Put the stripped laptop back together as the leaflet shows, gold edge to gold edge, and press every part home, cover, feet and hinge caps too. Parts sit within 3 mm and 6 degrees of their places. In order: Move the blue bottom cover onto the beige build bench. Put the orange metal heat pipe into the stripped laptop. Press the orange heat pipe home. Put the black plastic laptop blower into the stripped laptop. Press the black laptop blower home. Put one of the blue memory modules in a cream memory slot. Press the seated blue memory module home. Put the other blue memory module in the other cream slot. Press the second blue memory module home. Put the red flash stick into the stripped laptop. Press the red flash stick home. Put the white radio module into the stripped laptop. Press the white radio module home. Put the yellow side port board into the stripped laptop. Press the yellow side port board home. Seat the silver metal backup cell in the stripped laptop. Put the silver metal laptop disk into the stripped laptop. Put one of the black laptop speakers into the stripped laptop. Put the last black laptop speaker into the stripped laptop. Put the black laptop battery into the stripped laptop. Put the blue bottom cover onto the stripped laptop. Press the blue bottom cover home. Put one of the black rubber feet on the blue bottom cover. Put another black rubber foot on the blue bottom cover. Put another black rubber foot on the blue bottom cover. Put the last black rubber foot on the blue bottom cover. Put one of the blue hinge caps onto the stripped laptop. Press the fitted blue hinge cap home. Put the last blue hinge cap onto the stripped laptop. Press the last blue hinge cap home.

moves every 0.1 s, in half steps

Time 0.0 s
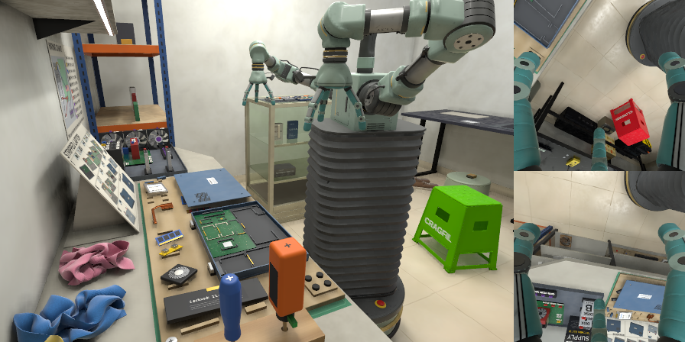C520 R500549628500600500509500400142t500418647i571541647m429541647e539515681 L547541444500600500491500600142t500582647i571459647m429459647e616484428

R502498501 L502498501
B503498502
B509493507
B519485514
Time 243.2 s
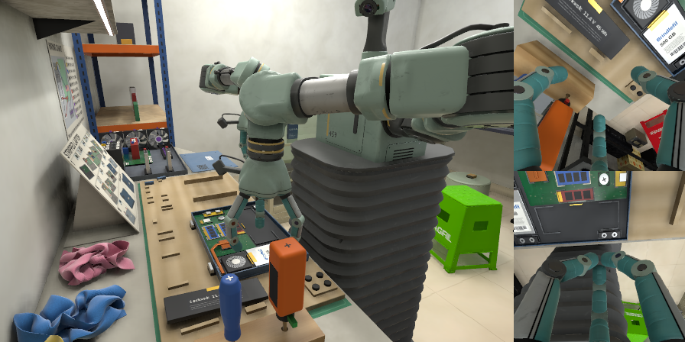C520 R496571455499600499520501598005t500490647i509505647m490506647e463516516 L501578363497600499493501600085t500550647i544475647m456475647e562509327

R459460584500588500500 L455534504499480502500
R457460583500586500500 L455536505499480502500
R457462583501586498500 L453536505499478504500
R457462583501586498500 L455536504499478504500
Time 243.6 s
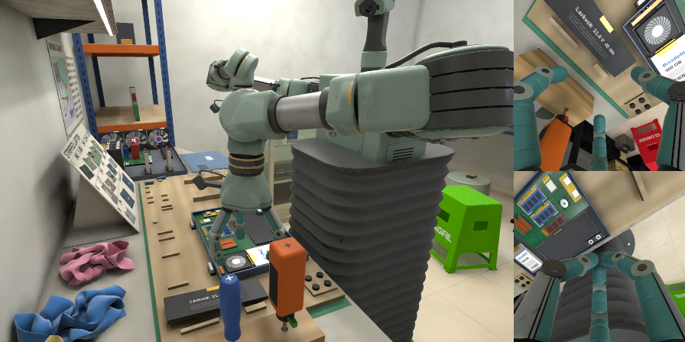C520 R488564471500600499571500570005t500490647i509505647m490506647e467515535 L492585364496600498479501598085t500550647i544475647m456475647e554512330

R459460584500588500500 L456534502499480502500
R459460584502588501500 L460532503499482502500
R459460584502586501500 L464528502499484502500
R459462582502584501500 L470526504499486502500
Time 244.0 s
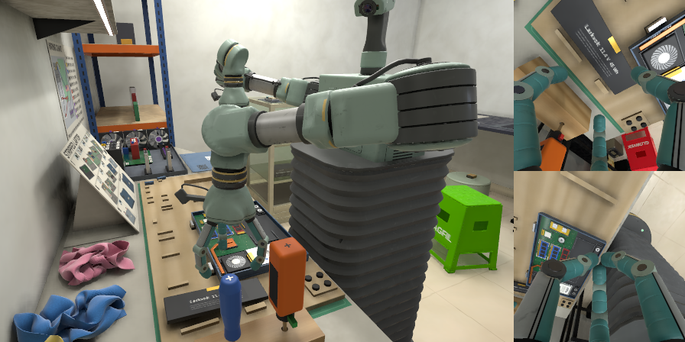C520 R480557485500600500597500526005t500490647i509505647m490506647e473515551 L484591364496600497469501595085t500550647i544475647m456475647e548517332

R463466575500576500500 L475520501499488502500
R472472561500562500500 L481516501499490502500
R481478542500544500500 L487510500
R491486522502524501500 L494504500499496502500
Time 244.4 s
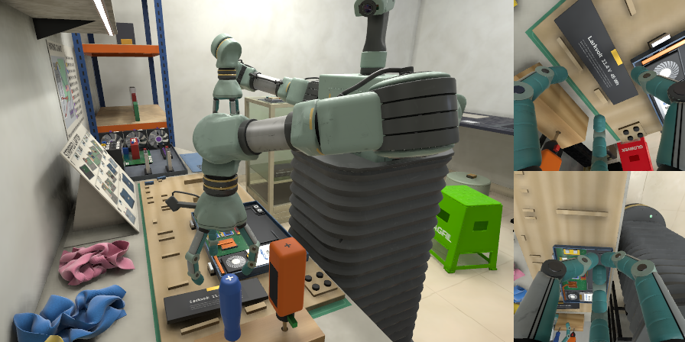C520 R475553495500600499600500490005t500490647i509505647m490506647e480514562 L481594364495600496464501593085t500550647i544475647m456475647e545519334

hold
hold
R502498499
hold
hold
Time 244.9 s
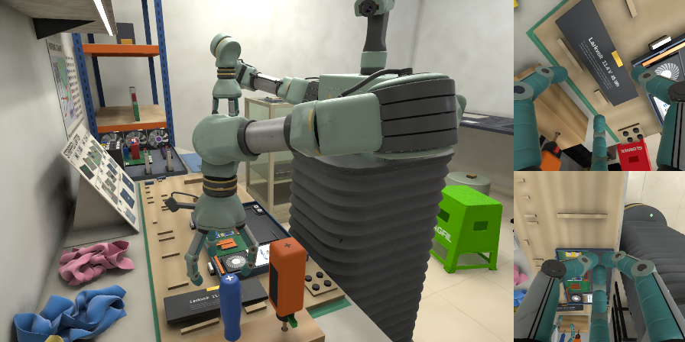C520 R475553496500600500599500488005t500490647i509505647m490506647e480514562 L480594364495600496463501593085t500550647i544475647m456475647e544519334

L502498501
R503498497
hold
hold
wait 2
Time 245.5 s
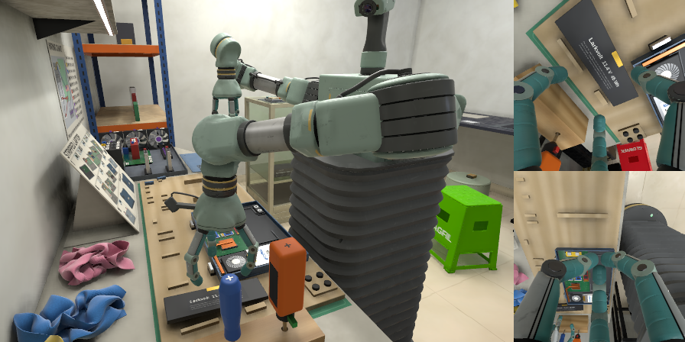C520 R475553495500600500599500488005t500490647i509505647m490506647e480514562 L480594364495600496463501593085t500550647i544475647m456475647e544519334

L502514499
L501534498
L501558496502498501500
L500568494
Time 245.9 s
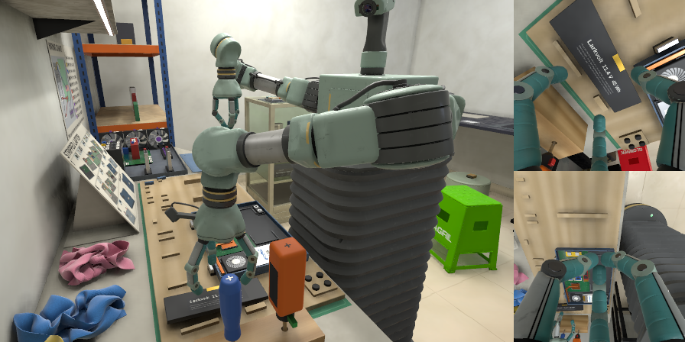C520 R475553495500600500599500488005t500490647i509505647m490506647e480514562 L480601364495600497463501593085t500550647i544475647m456475647e544522334

L500566494
L501554496
L501540498
L502528499
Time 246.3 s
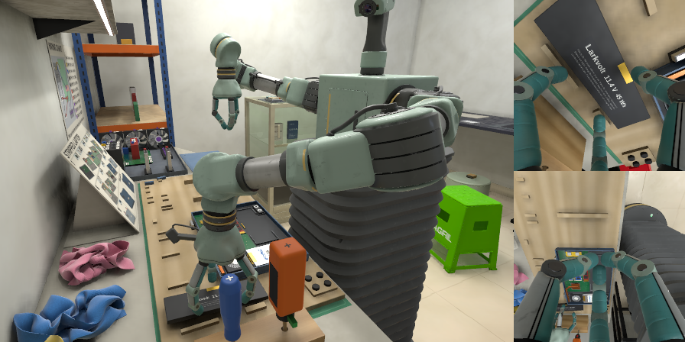C520 R475553495500600500599500488005t500490647i509505647m490506647e480514562 L480610363495600497462501593085t500550647i544475647m456475647e543529334

L501516498
L502506501
L502500501
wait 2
Lt500492500i493504500m507504500
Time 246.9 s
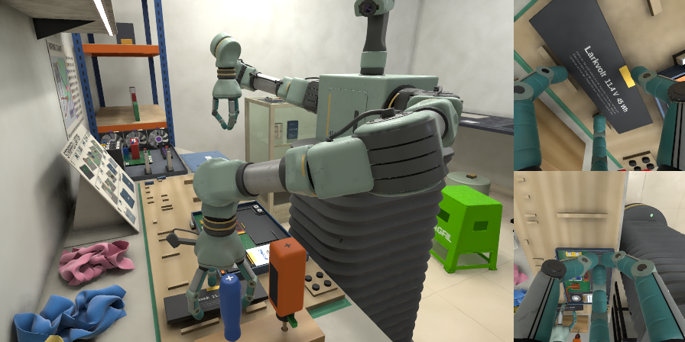C520 R475553495500600500599500488005t500490647i509505647m490506647e480514562 L480612363495600497462501593085t500550647i544475647m456475647e543530334

Lt500488500i490506500m510506500
Lt500500499i490506500m510506500
L502500499i490507500m510506500
L502506499i501500500m510507500
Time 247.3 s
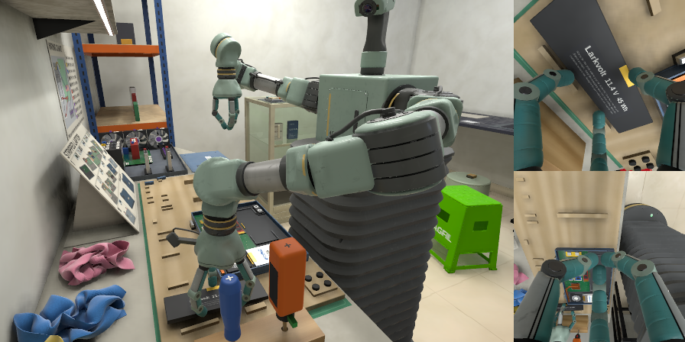C520 R475553495500600500599500488005t500490647i509505647m490506647e480514562 L480612363494600497462501593071t500548646i535479647m465479647e543530334

L502508501t500493499i496503498m504503498
L501508502t500486499i490506497m508506497
L502508501t500482498i484510495m514509495
L502508501
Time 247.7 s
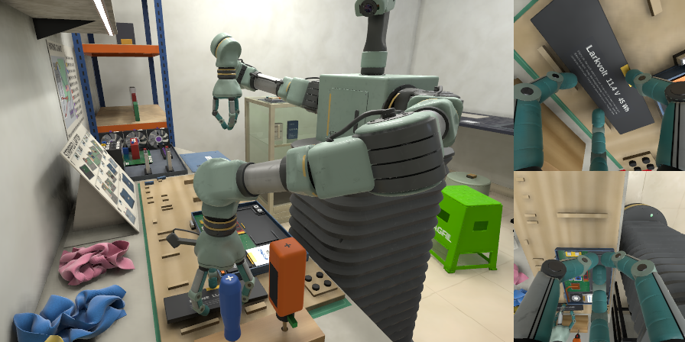C520 R475553495500600500599500488005t500490647i509505647m490506647e480514562 L480612363494600497462500593061t500543646i530480646m470480646e543531334

L502510501
L502510501m509509497
Li492509497m508509497
hold
hold
L502512501
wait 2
L502504501
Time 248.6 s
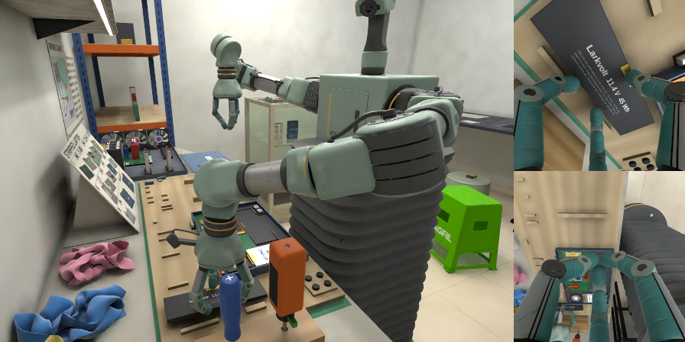C520 R475553495500600500599500488005t500490647i509505647m490506647e480514562 L480612363494600498462500593057t500543646i527480645m473480645e543531334

L502498501
L502494501
L502488501
hold
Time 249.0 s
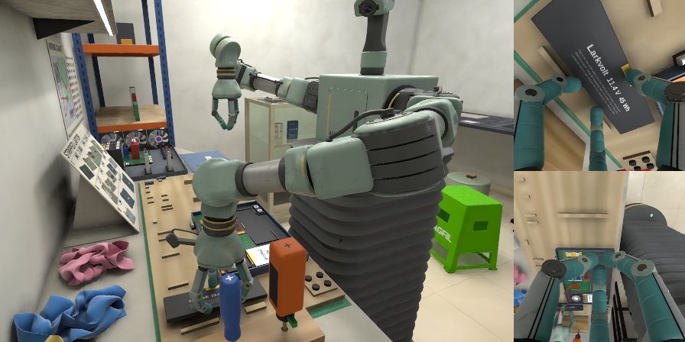C520 R474553495500600500599500488005t500490647i509505647m490506647e480514562 L479612363495600497462500593056t500544646i525481645m475481645e543530334

hold
hold
hold
hold
L502478501
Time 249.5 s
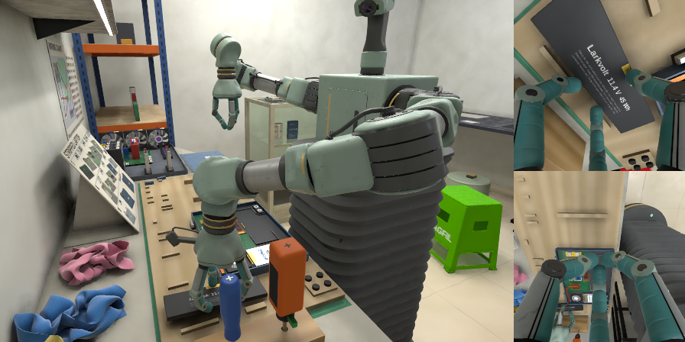C520 R475553495500600500599500488005t500490647i509505647m490506647e480514562 L480611363495600497462501593055t500544646i525481645m476481645e543530334

L503460505
L508446517502494501500
L511448532502486501500
L514460550502474501500
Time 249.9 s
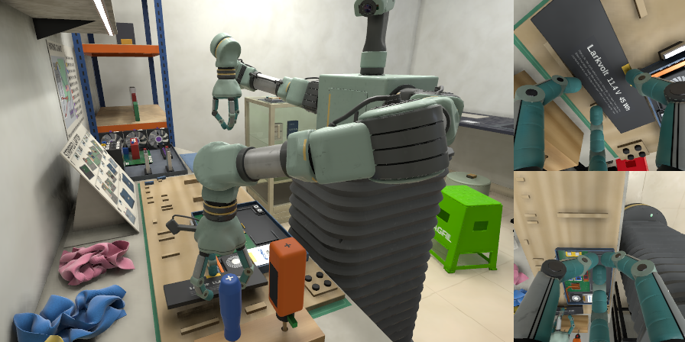C520 R475553495500600500599500488005t500490647i509505647m490506647e480514562 L480604365495600497459500591055t500544646i525481645m476481645e543526334

L517476563502466501500
L519488570502458501500
L520494573502456501500
L522496575502456501500
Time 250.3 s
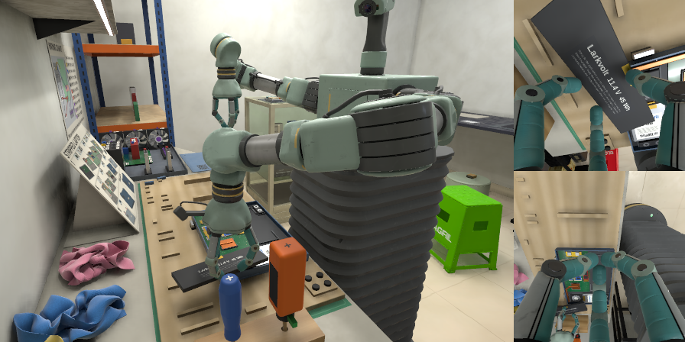C520 R475553495500600500599500488005t500490647i509505647m490506647e480514562 L483602377495600497440499580055t500544646i525481645m476481645e540525336

L520496575502456501500
L522498575502456501500
L520496575504456501500
L522496575504456501500
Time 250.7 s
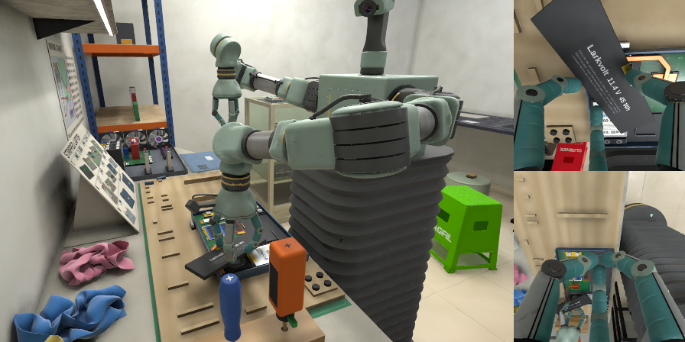C520 R475553495500600500599500488005t500490647i509505647m490506647e480514562 L486602388495600497423499564055t500544646i525481645m476481645e535527340

L522496575504456501500
L522496573502456501500
L520496573502456501500
L520496573502456501500
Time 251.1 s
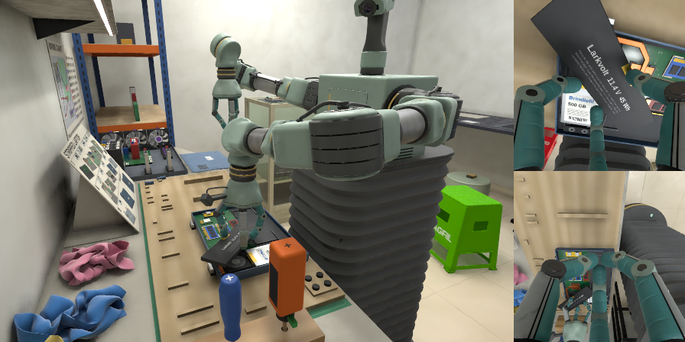C520 R475553495500600500599500488005t500490647i509505647m490506647e480514562 L489602402496600497408497539055t500544646i525481645m476481645e529530346

L520498573502454501500
L520496575502456501500
L522496575502456501500
L522496573504456501500
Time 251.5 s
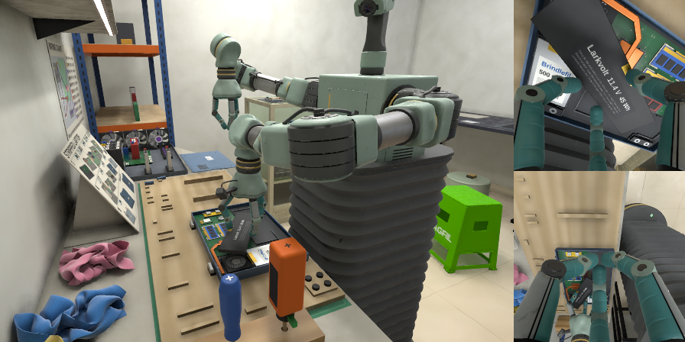C520 R474553496500600500599500488005t500490647i509505647m490506647e480514562 L492602415497600497401497513055t500544646i525481645m476481645e523534354

L522496573504456501500
L522496573504456501500
L520496573502456501500
L519496570502456501500
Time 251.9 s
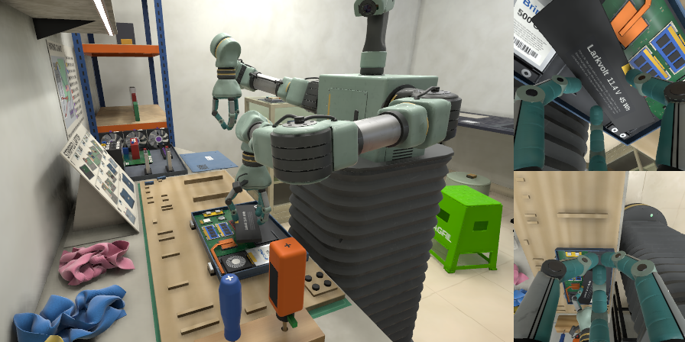C520 R475553495500600500599500488005t500490647i509505647m490506647e480514562 L496602428497600497401497487055t500544646i525481645m476481645e517538362

L520498568502458501500
L518502559502464501500
L516510551502472501500
L511520534501482502500
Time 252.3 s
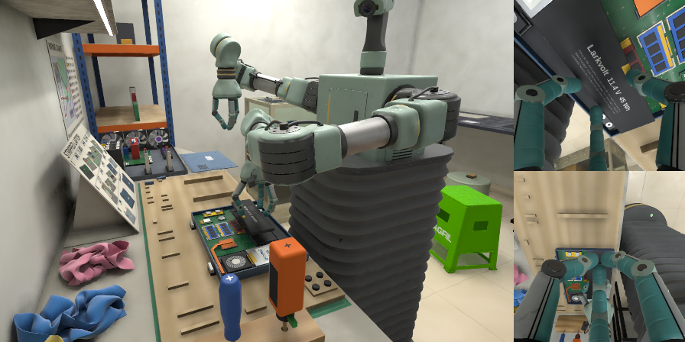C520 R474553496500600500599500488005t500490647i509505647m490506647e480514562 L498602438497600497406497467055t500544646i525481645m476481645e512542371

L508526521
L505520510
L503508503500500500500
hold
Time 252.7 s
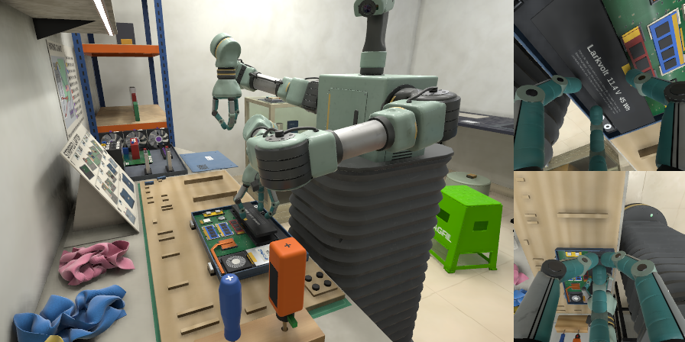C520 R474553495500600500599500488005t500490647i509505647m490506647e480514562 L499606442497600498408496461055t500544646i525481645m476481645e512545374

L502498499
hold
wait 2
L504498499
L507502498502502501500
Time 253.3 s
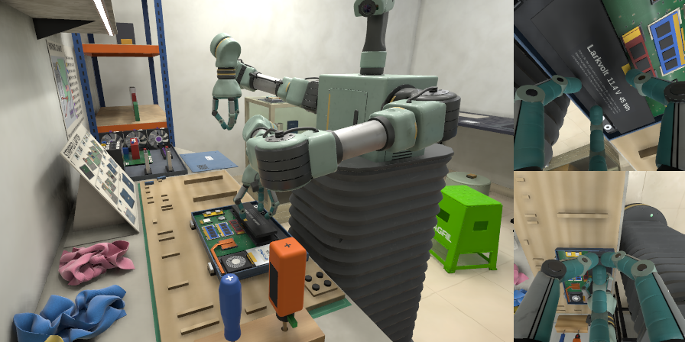C520 R474553496500600500599500488005t500490647i509505647m490506647e480514562 L499607442497600498408497461055t500544646i525481645m476481645e512546374

L507506498504502499500
L507508498
L504508499
L504508499
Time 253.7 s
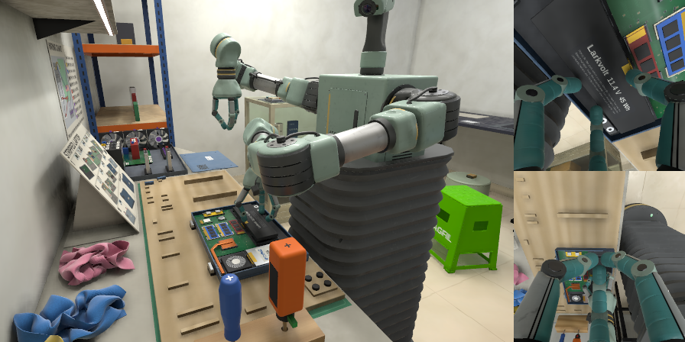C520 R475553495500600500599500488005t500490647i509505647m490506647e480514562 L500609442498600500407498462055t500544646i525481645m476481645e513548373

L502508499
L502506499
L502504499
hold
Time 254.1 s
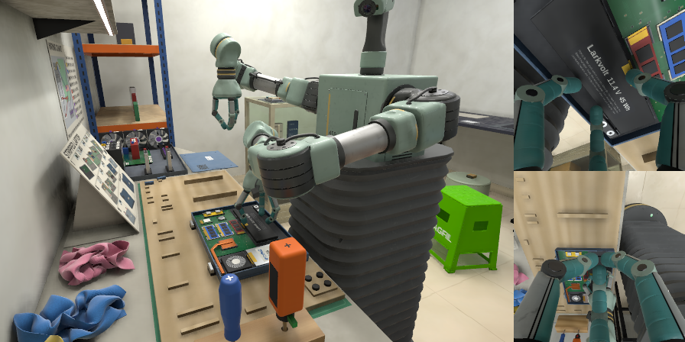C520 R474553496500600500599500488005t500490647i509505647m490506647e480514562 L500610441498600499408498462055t500544646i525481645m476481645e513549373

L502502499
L502502501
L502502501
L502504501
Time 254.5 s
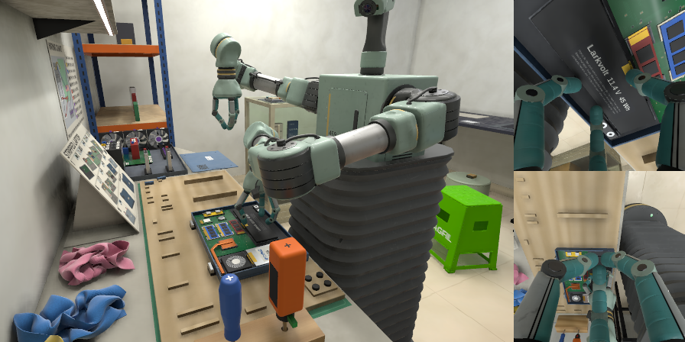C520 R475553495500600500599500488005t500490647i509505647m490506647e480514562 L500611441497600499408497462055t500544646i525481645m476481645e513549373

L502496499
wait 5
L502496501t500487498i495507498m504506498
Lt500493499i502503500m498503500
Lt500501500i511497502m488497502
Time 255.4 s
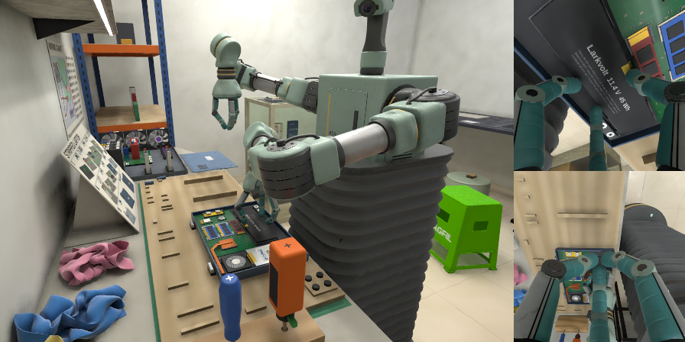C520 R475553495500600500599500488005t500490647i509505647m490506647e480514562 L500611441498600499408498462054t500544647i524481645m476481645e513549373

Lt500505500i517494502m483494502
L504498499t500506500i517494501m482494501
Li509497500m490497500
Lt500501500m496499500
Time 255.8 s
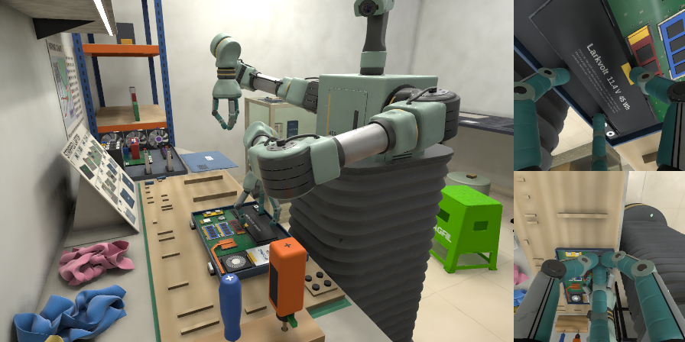C520 R475553496500600500599500488005t500490647i509505647m490506647e480514562 L500611442498600499408498462081t500549646i541475646m458476646e513549373

L502498499
L502496499
L502494499
L502488499
L502484499
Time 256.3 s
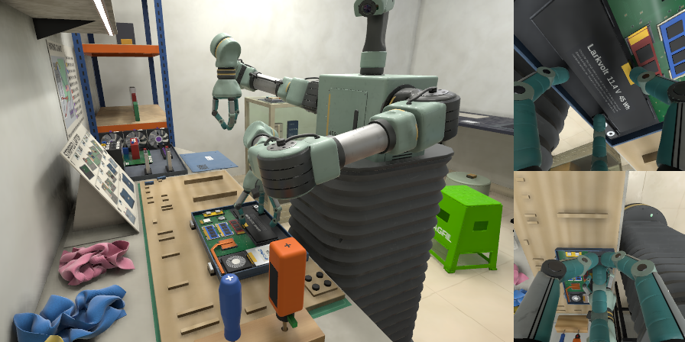C520 R474553496500600500599500488005t500490647i509505647m490506647e480514562 L500611442498600499408498462082t500549646i542475646m457475647e513549373

L502482499
L502486499
hold
hold
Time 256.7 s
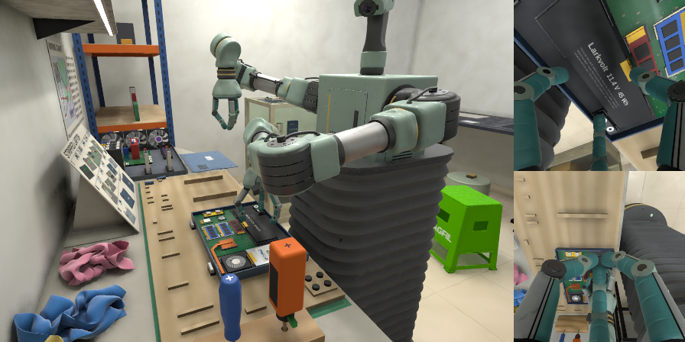C520 R475553496500600500599500488005t500490647i509505647m490506647e480514562 L500608441498600500408498462082t500549646i542475646m457475647e513547373

hold
hold
L502476499t500498500i499501500m502501500
L503450497t500490500i491505500m509505500
L508420486t500496500i494504500m506503500
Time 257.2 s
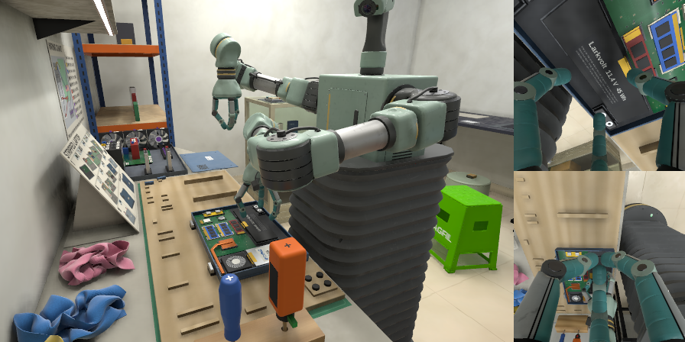C520 R474553495500600500599500488005t500490647i509505647m490506647e480514562 L500604441498600499408498462071t500543647i538478647m462478647e512545373

L515404471t500484497i480512495m520512495
L524400447501500498500t500496500i496502500m504502500
L530408425t500488498i487507497m513507497
L538424407t500503501i506497502m495497502
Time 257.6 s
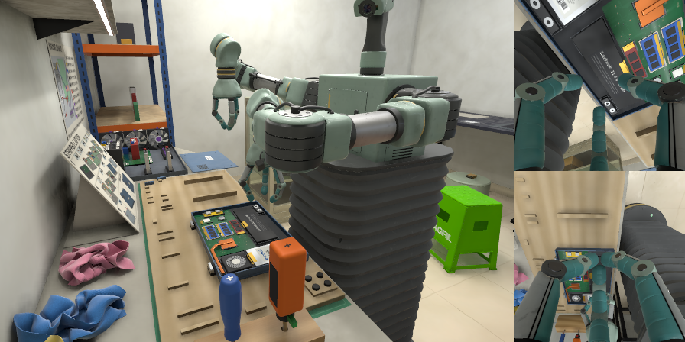C520 R475553496500600500599500488005t500490647i509505647m490506647e480514562 L503587432498600500408498462045t500532645i525485645m474485645e515534365

L542436398
L546442393i507496502
L546444393
L544444392
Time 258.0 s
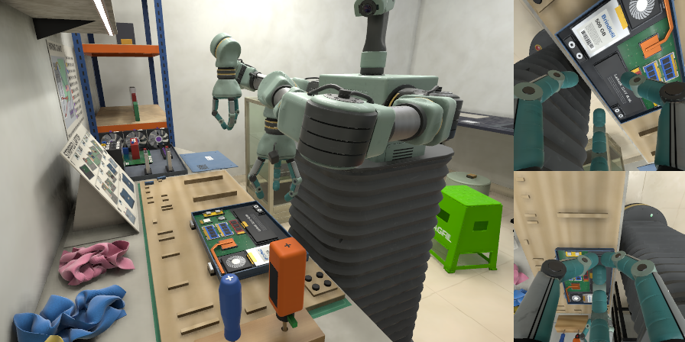C520 R475553495500600500599500488005t500490647i509505647m490506647e480514562 L511578414498600500408498462059t500538646i532481647m468481647e527526348

L544446392
L544446392501500498500
L545446390
L544446392
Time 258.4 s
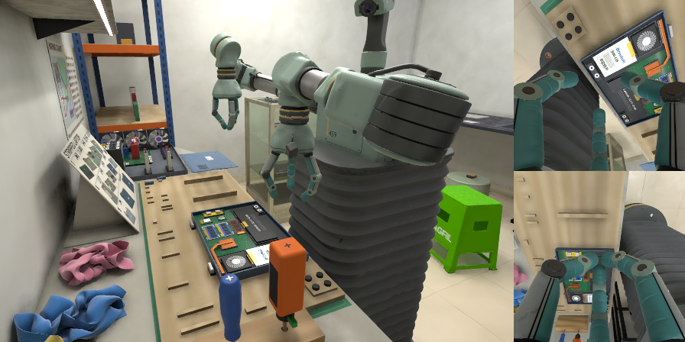C520 R475553495500600500599500488005t500490647i509505647m490506647e480514562 L517570397499600500407499462059t500538646i532481647m468481647e545520334

L544446392499500498500
L546446393
L546446393
L543448396
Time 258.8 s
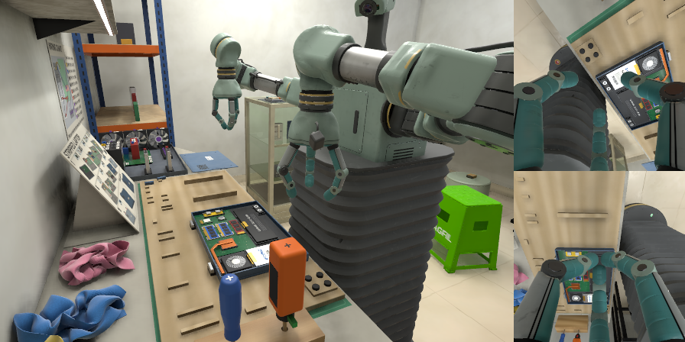C520 R475553495500600500599500488005t500490647i509505647m490506647e480514562 L525560376499600500407500462059t500538646i532481647m468481647e567515324

L541450402
L534458418
L526468439
L516480465
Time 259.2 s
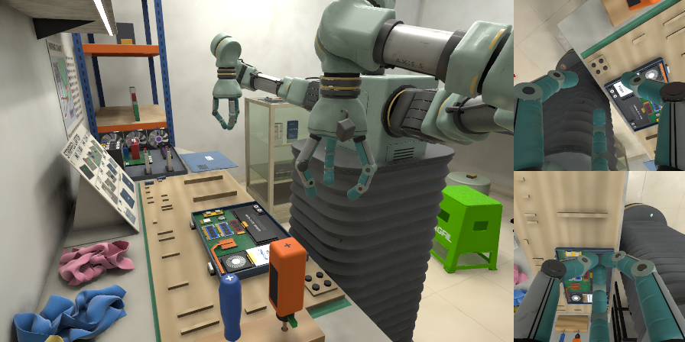C520 R475552495500600500599500488005t500490647i509505647m490506647e480514562 L530553363500600501407500462059t500538646i532481647m468481647e583512321

hold
hold
hold
hold
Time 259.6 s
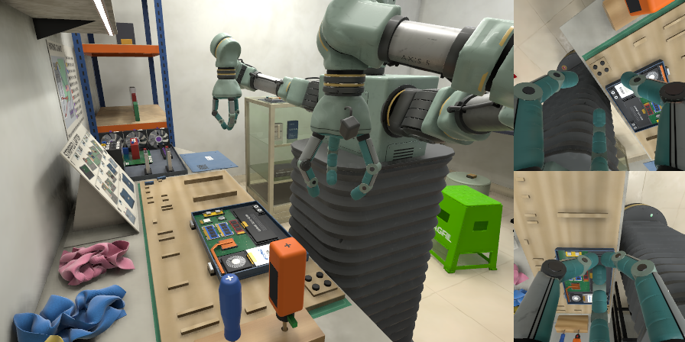C520 R475553495500600500599500488005t500490647i509505647m490506647e480514562 L531553362500600500407500462059t500538646i532481647m468481647e585512321

hold
B500498500
B499493500
B498486500
B498478500
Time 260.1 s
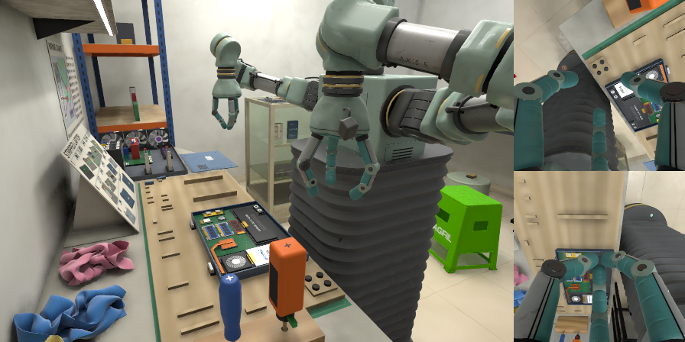C520 R474552497500600501599500488005t500490647i509505647m490506647e479514565 L530553363500600500408500462059t500538646i532481647m468481647e584512323

B497471500
B496464500
B495457500
B495451500
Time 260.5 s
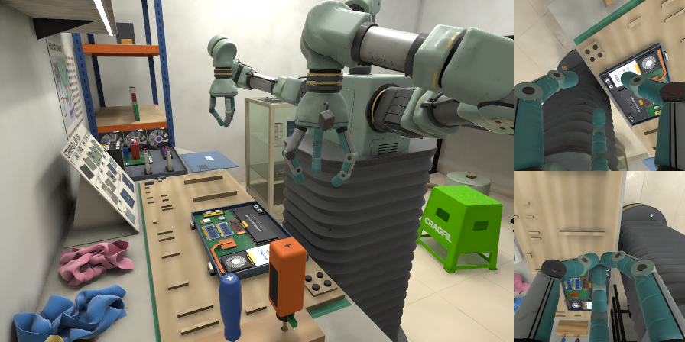C520 R470553512500600500599500488005t500490647i509505647m490506647e475514579 L526553378500600500407500462059t500538646i532481647m468481647e580512337

B494446500
B494441500
B493437500
B493433500
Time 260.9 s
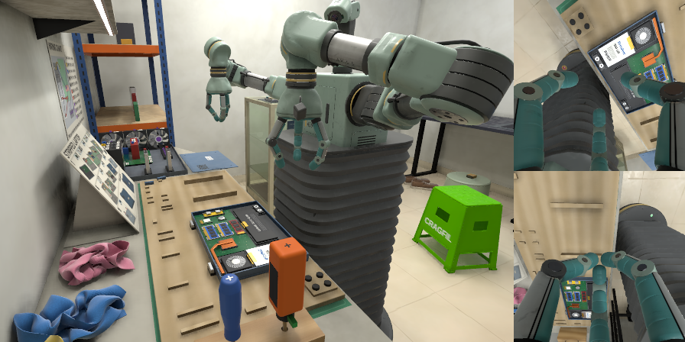C520 R464552532500600500599500488005t500490647i509505647m490506647e468514602 L520553398500600500407500462059t500538646i532481647m468481647e573512361

B492431500
B492429500
B492428500
B493428500
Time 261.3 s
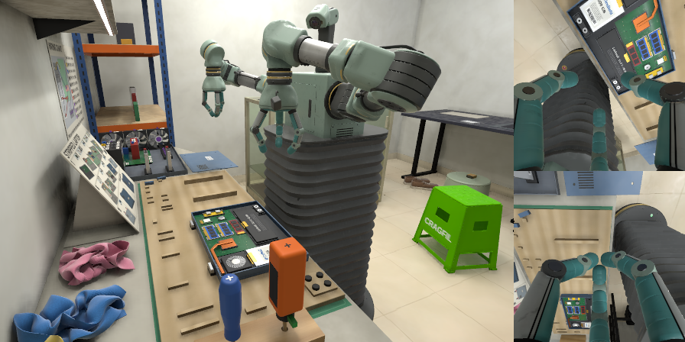C520 R454552564500600500599500488005t500490647i509505647m490506647e460514631 L511553431500600500408500462059t500538646i532481647m468481647e564512390

B492430499
B492431499
B493433500
B494436500
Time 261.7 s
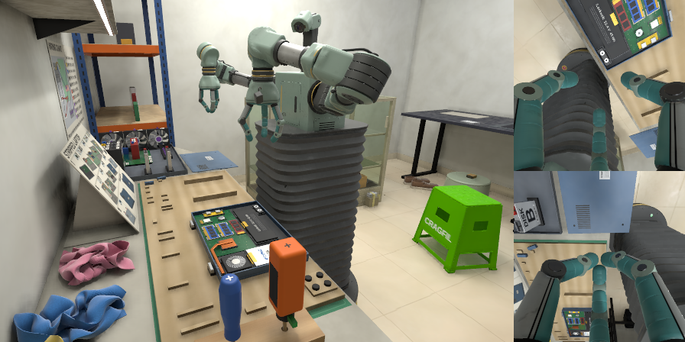C520 R446553593500600500599500488005t500490647i509505647m490506647e451514659 L502552459500600500407500462059t500538646i532481647m468481647e556512418

B493441500
B494446500
B495451500
B495456500
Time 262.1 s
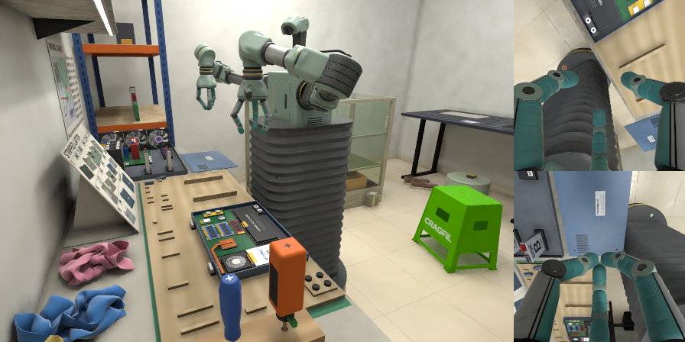C520 R439553616500600500599500488005t500490647i509505647m490506647e444514682 L495552482500600500407500462059t500538646i532481647m468481647e549512440

B496463500
B497470500
B498478500
B498485500
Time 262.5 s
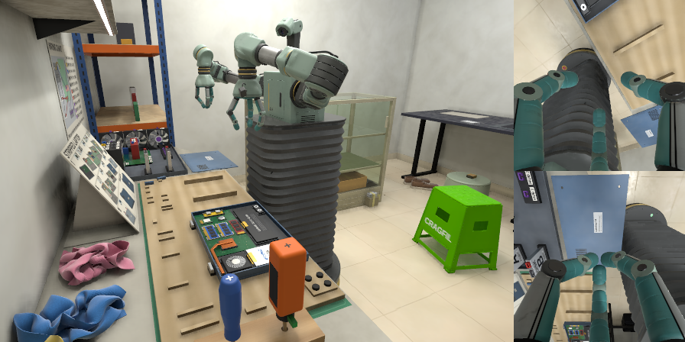C520 R435553629500600500599500488005t500490647i509505647m490506647e440514694 L491552495500600500407500462059t500538646i532481647m468481647e545512453

B499493500
hold
hold
hold
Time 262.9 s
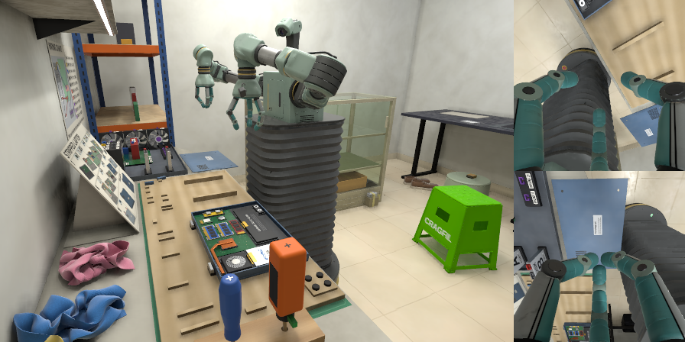C520 R435552629500600500599500488005t500490647i509505647m490506647e440514696 L491553496500600500407500462059t500538646i532481647m468481647e545512455

hold
hold
R498508508498500499500t500494500i505503500m496502500 L494506521502496501500
R495518511t500486500i512507500m488507500 L484518539504492501500
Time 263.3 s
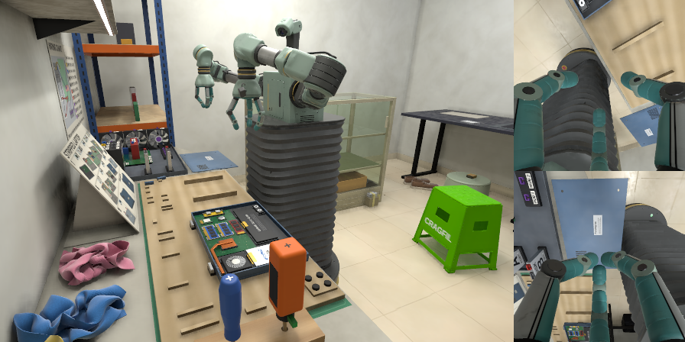C520 R435553630500600500599500488006t500490647i509506647m490506647e440514696 L491553496500600500407500462059t500538646i532481647m468481647e544512455

R489532518496500499500t500479500i518510500m482510500 L471532564506488502500
R484542525494500498500t500479500i519511500m481511500 L461542582506484502500
R481550530492498498500 L455548597508482500500
R477558535491498495500 L455552604510482501500
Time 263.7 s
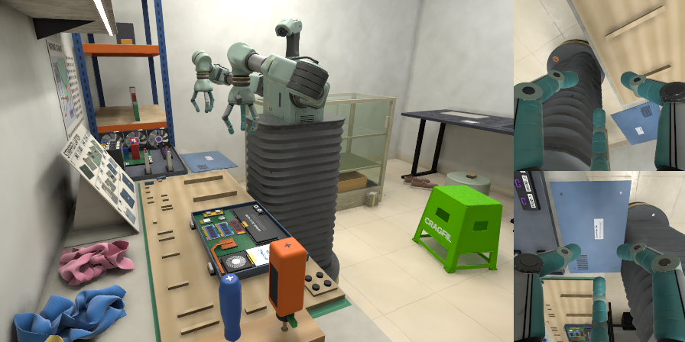C520 R432560633501600497599499488054t500464647i530517647m470517647e443519701 L484560509499600503411501454059t500538646i532481647m468481647e531516457

R477562535491498495500 L454552605510482501500
R477564535491500495500t500499500 L455552604510480503500
R477564535490500497500 L453552603510480503500
R477564535490500497500 L453552603512480503500
